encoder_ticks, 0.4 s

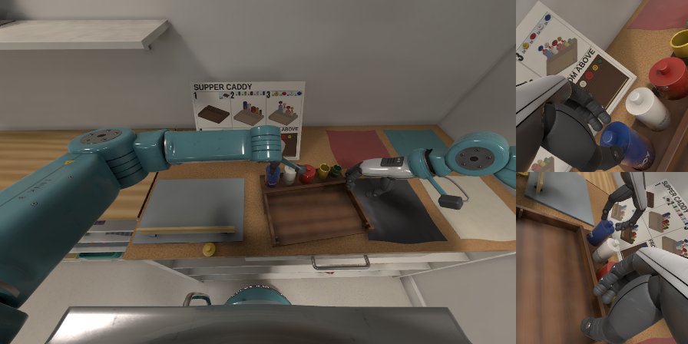R joints 76 83 -81 122 94 -46 -21, 403 -288 943, 0 0 -100, 57 82 0, 32, tips 15 24 124, 21 70 125, 4 70 125. L joints 82 9 -90 95 37 -79 75, 507 -53 921, 4 1 -100, -97 26 -3, 33, tips 15 -23 124, 21 -70 125, 4 -71 126. Torso joints 307. Base. Head 0 52. Camera 144 0 1356, 62 0 -79, 0 -100 0
2914,2991,1122,3438,3118,1527,1805,32,15,24,124,21,70,125,4,70,125,2976,2156,1027,3134,2464,1153,2901,33,15,-23,124,21,-70,125,4,-71,126,307,0,0,2048,2049,2639

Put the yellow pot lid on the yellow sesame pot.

2912,2989,1120,3437,3116,1528,1805,32,15,23,124,21,70,125,4,70,126,3021,2194,1054,3195,2517,1116,2893,33,15,-23,124,21,-71,125,4,-72,125,308,0,0,2048,2048,2640
